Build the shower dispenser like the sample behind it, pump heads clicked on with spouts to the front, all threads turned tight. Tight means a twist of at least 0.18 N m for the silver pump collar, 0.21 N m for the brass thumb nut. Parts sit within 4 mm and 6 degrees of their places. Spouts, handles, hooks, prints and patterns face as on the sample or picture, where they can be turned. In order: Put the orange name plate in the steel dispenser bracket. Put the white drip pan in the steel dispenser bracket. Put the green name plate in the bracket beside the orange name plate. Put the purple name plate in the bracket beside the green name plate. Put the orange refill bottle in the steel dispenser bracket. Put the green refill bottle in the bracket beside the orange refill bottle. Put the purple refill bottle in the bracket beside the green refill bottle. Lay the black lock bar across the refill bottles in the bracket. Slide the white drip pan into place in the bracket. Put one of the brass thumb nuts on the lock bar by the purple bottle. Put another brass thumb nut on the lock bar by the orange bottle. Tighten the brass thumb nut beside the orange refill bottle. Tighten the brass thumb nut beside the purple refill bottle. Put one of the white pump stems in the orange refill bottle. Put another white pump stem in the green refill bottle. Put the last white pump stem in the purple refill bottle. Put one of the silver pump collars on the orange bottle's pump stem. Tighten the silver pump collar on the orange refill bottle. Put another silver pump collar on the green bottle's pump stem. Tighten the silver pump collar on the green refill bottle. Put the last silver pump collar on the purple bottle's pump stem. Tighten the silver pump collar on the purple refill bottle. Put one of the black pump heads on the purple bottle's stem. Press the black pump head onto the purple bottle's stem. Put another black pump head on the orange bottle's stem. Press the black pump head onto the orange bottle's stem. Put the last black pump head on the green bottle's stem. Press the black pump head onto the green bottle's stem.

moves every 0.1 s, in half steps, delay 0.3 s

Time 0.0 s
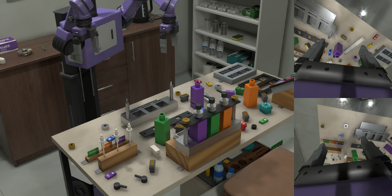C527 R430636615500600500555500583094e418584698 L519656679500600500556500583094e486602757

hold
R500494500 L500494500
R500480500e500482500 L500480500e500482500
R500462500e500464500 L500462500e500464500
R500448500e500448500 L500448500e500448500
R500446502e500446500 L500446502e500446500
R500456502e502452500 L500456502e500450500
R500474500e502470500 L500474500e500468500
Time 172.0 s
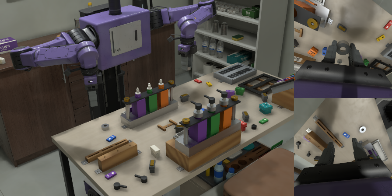C527 R434676585501600500484500599050e360636620 L538679671500600501557499582034e575626749

L395466426498446502500e438440402
L410478437498454502500e435438419
L432492451498464502500e441444445
L457500468498476502500e459458468
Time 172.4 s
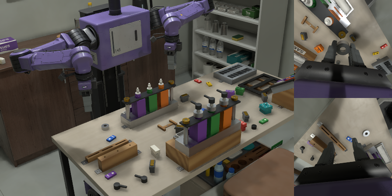C527 R430679582500600501486499599050e358640621 L519671658501600501526499597034e568615729

L480504484
hold
hold
hold
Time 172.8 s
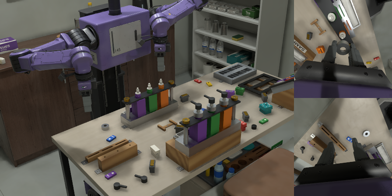C527 R430679582500600500486500599050e358639621 L507669650500600500505500600034e558605717

hold
L500520500e496496499
L500542502e494496497
L502562502
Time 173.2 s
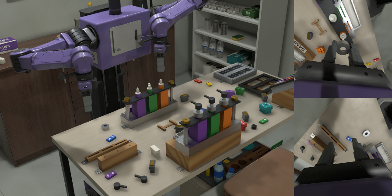C527 R430679582500600500486500599050e358639621 L507670650500600500505500600034e557604717

L502568500
L500566500
L500558500e506526487
L500542502e506522491
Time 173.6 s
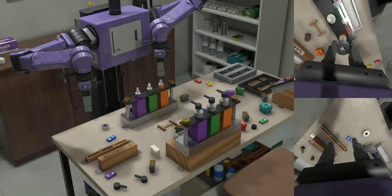C527 R430679582500600500486500599050e358639621 L507677650500600500505500600034e556604716

L500526500e505516495
L500514500e503510496
L502508498
L502508500
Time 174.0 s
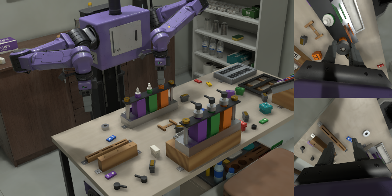C527 R430679582500600500486500599050e358639621 L507686650500600500505500600034e557608714

L502508500
hold
hold
hold
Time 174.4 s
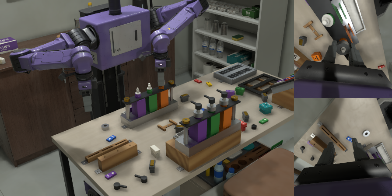C527 R430679582500600500486500599050e358639621 L507688650500600500505500600034e557610713

hold
L500500500
L500498500
L500496500
hold
L500502500
L500506500
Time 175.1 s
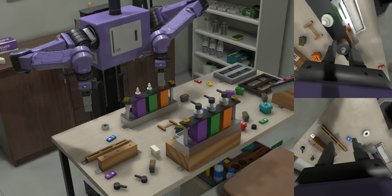C527 R430679582500600500486500599050e358639621 L507688650500600500505500600034e557610713

hold
L500504500
hold
hold
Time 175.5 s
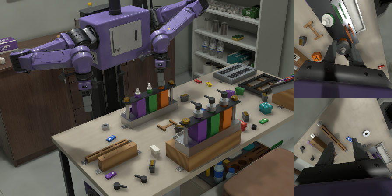C527 R430679582500600500486500599050e358639621 L507688650500600500505500600034e557610713

L500500500
L500498500
L498496500
hold
L498502500
L500506500
hold
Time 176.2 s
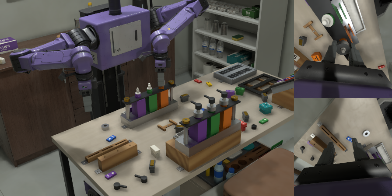C527 R430679582500600500486500599050e358639621 L507688650500600500505500600034e557609713

hold
hold
hold
hold
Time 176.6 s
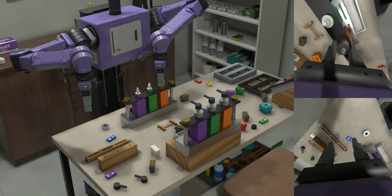C527 R430679582500600500486500599050e358639621 L507689650500600500505500600034e557610713

L500502502
L500504500500508500500
L500504500500544500500e511524498
L500502500500586500500
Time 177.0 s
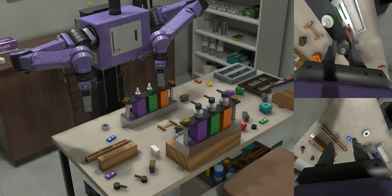C527 R430679582500600500486500599050e358639621 L507689650500600500505500600034e557610713

L500502500500616500500e522552500
L500502500500626500500
L500502500500628500500e519560497
L500502500500630500500
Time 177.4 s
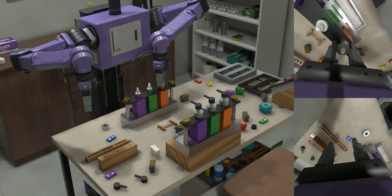C527 R430679582500600500486500599050e358639621 L507689650500600500535500594034e558612713

L500502500500630500500e514556499
L500502500500630500500
L498502500500630502500e509556497
L498502500500630502500
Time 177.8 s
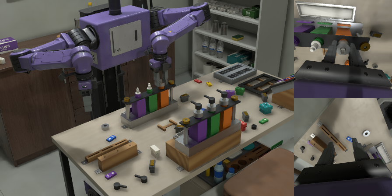C527 R430679582500600500486500599050e358639621 L507689650500600500591499542034e561621712

L498502500500630502500e506558499
L498502500500630500500
L498502500500630500500e500558498
L498502500500630500500
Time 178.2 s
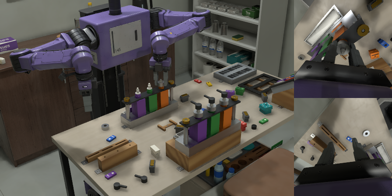C527 R430679582500600500486500599050e358639621 L507689650500600500594500465034e563630712

L498502500500630500500e496556497
L498502500500630500500
L498502500500630500500e494554499
L498502500500630500500
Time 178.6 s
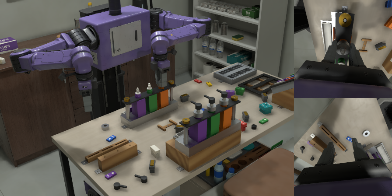C527 R430679582500600500486500599050e358640621 L507689650500600500542500409034e563639712

L498502500500630500500e492554501
L498502500500630502500e488556500
L498502500500630502500
L498502500500630502500e484554499
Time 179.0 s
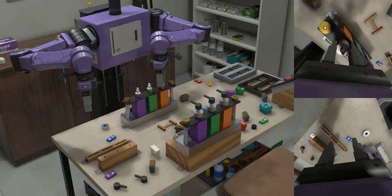C527 R430679582500600500486500599050e358639621 L507690650500600500465501406034e562647711

L498502500498628500500
L498502502498628500500e490530500
L498502502500630500500e496514501
L500502500500630500500e500504502
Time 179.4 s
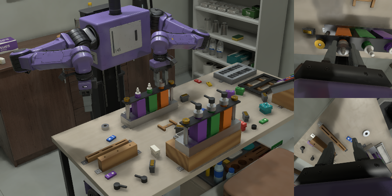C527 R430679582500600500486500599050e358639621 L507690650500600500409500458034e560656711

L500502500502630500500e500500500
L500502500500622500500e500500500
L500502500500586500500
L500502500500544500500
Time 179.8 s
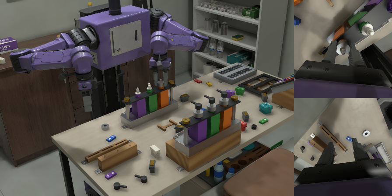C527 R430679582500600500486500599050e358639621 L507690650501600500406501535034e559659711

hold
hold
hold
L500500500500456500513
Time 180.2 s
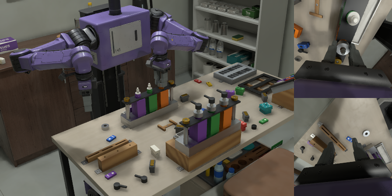C527 R430679582500600500486500599050e358640621 L507690650500600500433500574034e559660711

L500500500500414500500
L500500500500380500500e516456503
L500500500500372500500
L500500502500370502500e513454504
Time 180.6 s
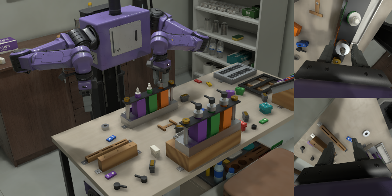C527 R430679582500600500486500599050e358640621 L507690650500600500424500565047e559659711

L500498500498372500500e513450504
L500498500498372500500
L500498500500372500500e506454501
L500500500500372500500
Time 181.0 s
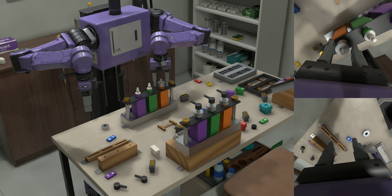C527 R430679582500600500486500599050e358639621 L507690650500600500400500494047e562650711

L500500500500372502500e504456501
L502500500500372500500
L502498500500370500500e500452502
L500498500500370500500
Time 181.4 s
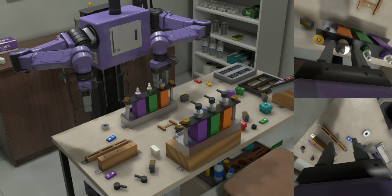C527 R430679582500600500486500599050e358639621 L507690650500600500433500426047e563642712

L498500500500372500500e498458502
L500500500500372500500
L500500500500372500500e494456501
L500500500500372500500
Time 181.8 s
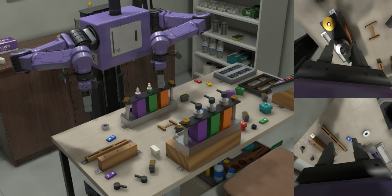C527 R430679582500600500486500599050e358640621 L507690650500600500505500400047e563633712

L500498502500372502500e489454502
L500498500500372502500e489452504
L500498502500372500500e487452504
L500500500500372500500
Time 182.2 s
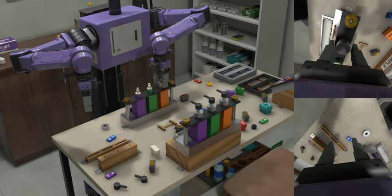C527 R430679582500600500486500599050e358639621 L507690650500600500574500432047e562625712

L500500500500372500500e480450500
L500500500500370500500e479452502
L500498500500370500500
L500498500500372500500e473448501
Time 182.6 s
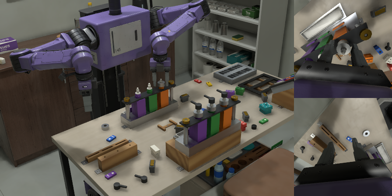C527 R430679582500600500486500599050e358639621 L507690650500600500600500504047e560616712

L500498500500372500500
L500500502500372500500e467452500
L500500500498378500500
L500500500498416500500
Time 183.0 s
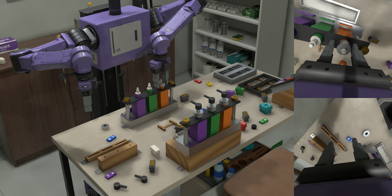C527 R430678582500600500486500599050e358639621 L507690650500600500568500573047e555607712

L500498500500456500500
hold
L502500500
hold
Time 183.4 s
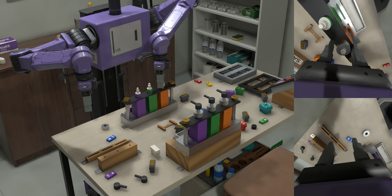C527 R430679582500600500486500599050e358639621 L507690650501600500510500599047e549598712

hold
hold
L500500500500546500460e520522502
L500500500500590500460
L500500500500624500460e542556501
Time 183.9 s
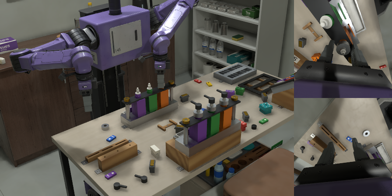C527 R430679582500600500486500599050e358639621 L507690650500600500507500600047e548597712

L500500500500630500490
L500500500500632500490e538560501
L500500500500632500490
L500500498500632500500e529556499
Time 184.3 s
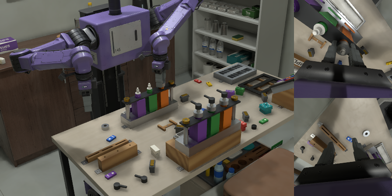C527 R430679582500600500486500599050e358639621 L507690650500600500547500588034e552602712

L500500498500632500500
L498500498500632500500e522554500
L498500498500632500500e520558500
L498502498500632500500
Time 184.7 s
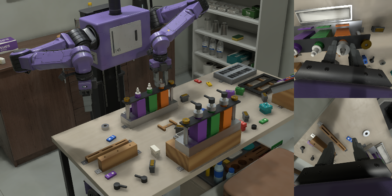C527 R430678582500600500486500599050e358639621 L507690650500600500596500528034e558612713

L498502498500632500500e513552498
L496502499500632500500e511552498
L496502499500632500500
L496502499500632500500e508554499
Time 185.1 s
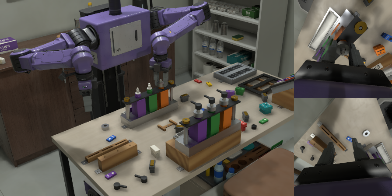C527 R430679582500600500486500599050e358639621 L507690650500600500587500450034e562622712

L496502499498632502500
L496502501498632502500e502556498
L496502501498632502500
L496502501500632500500e498554498
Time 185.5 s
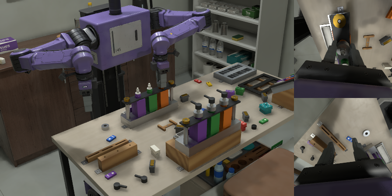C527 R431679582500600500486500599050e358639621 L508690650500600501525501403034e563630712

L496502501500632500500
L496502501500632500500e496556499
L496502501500632500500
L498502502500632500500e490558498
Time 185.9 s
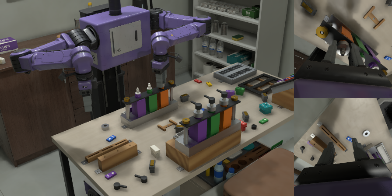C527 R430679582500600500486500599050e358640621 L507690650500600500448500415034e564639712

L498502502500634500500
L498502502500634500500e486554498
L498502502500626500500
L498502500502588500500
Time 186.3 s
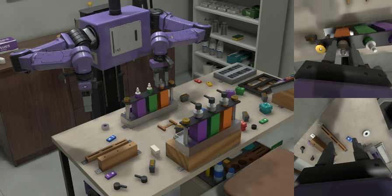C527 R430679582500600500486500599050e358640621 L507690650501600500402501478034e563648711

hold
hold
L500500502500502502500
hold
